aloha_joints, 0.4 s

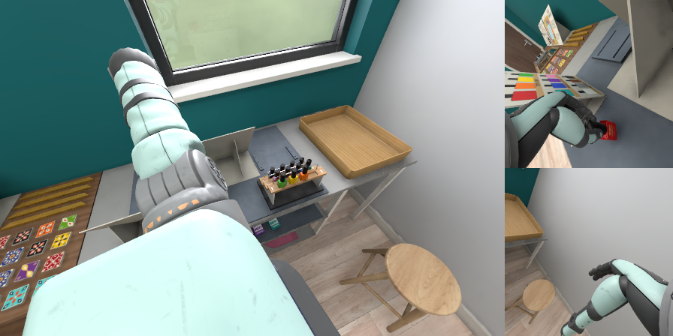R joints 117 73 -76 99 -120 102 -158, 495 -199 558, 0 0 -100, 100 0 0, 81, tips 13 -10 103, 18 89 104, 3 90 105. L joints 20 110 -109 133 52 -48 -133, -34 487 79, 13 -4 -99, 93 -35 14, 12, tips 14 -26 104, 17 -51 105, 3 -50 106. Torso joints 307. Base. Head 60 48. Camera 63 69 673, 29 58 -76, 86 -50 -6
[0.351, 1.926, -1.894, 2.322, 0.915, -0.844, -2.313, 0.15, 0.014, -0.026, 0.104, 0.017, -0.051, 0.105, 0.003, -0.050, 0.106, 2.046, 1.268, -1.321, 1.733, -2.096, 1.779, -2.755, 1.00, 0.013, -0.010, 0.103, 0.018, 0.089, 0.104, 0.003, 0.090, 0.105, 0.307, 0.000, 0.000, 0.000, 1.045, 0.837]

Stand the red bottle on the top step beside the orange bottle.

[0.351, 1.989, -1.887, 2.361, 0.938, -0.841, -2.356, 0.00, 0.015, -0.040, 0.100, 0.017, -0.044, 0.102, 0.004, -0.044, 0.103, 2.046, 1.268, -1.322, 1.733, -2.096, 1.779, -2.755, 1.00, 0.013, -0.010, 0.103, 0.018, 0.089, 0.104, 0.003, 0.090, 0.105, 0.307, 0.000, 0.000, 0.000, 1.043, 0.836]
